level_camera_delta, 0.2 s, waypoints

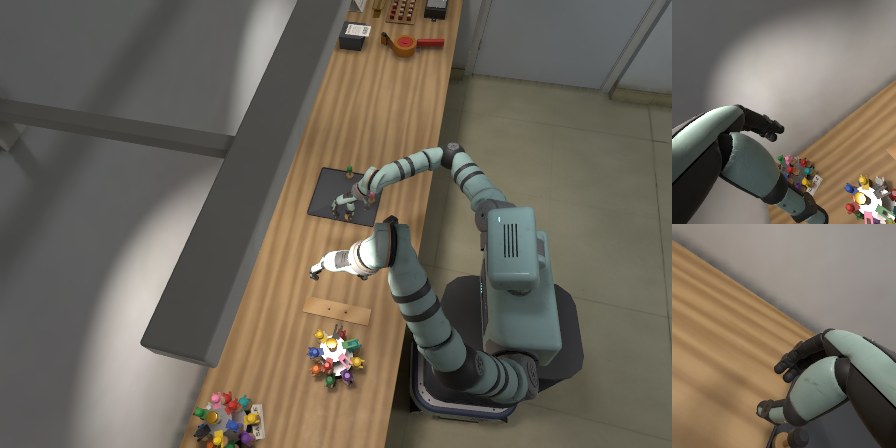R -52 1374 815, -8 96 -28, -97 -1 25, 32, tips 12 17 105, 18 62 106, 3 62 105. L -40 858 366, 0 100 0, 99 0 -11, 81, tips 13 10 103, 18 -89 104, 3 -90 105. Base. Camera 1498, -5 87 49, 100 6 0

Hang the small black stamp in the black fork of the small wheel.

R518522570501514499499t500500500i500500500m500499500 L499500499500500500500
